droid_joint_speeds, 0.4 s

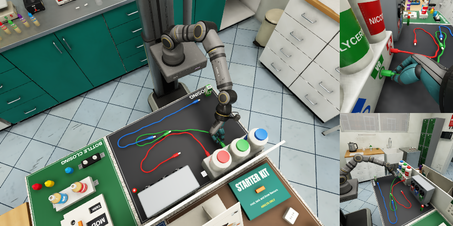R joints -26 49 -36 75 -8 34 127, 679 -47 50, 67 15 -73, -8 -96 -28, 0, tips 10 37 103, 14 47 105, 5 38 53. Torso joints 535. Base. Camera 839 -331 899, -43 14 -89, 43 90 -6

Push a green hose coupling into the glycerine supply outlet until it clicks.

[0.00, 0.00, 0.00, 0.01, 0.00, 0.00, 0.00, 1.00, -0.007, -0.077, 0.026, -0.011, 0.071, 0.029, 0.000, -0.003, 0.015, 0.000, -0.001, 0.000, -0.001]
